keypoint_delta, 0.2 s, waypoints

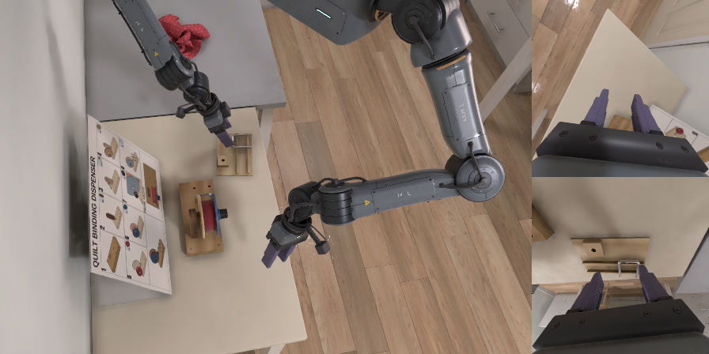R -8 1223 842, 42 90 -7, -15 15 98, 63. L 125 1146 425, -26 91 -33, -78 -40 -48, 42. Base. Camera 1299, 8 87 49, 100 -9 0

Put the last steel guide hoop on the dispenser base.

R504507502495509514507491517 L500500500 B500500500
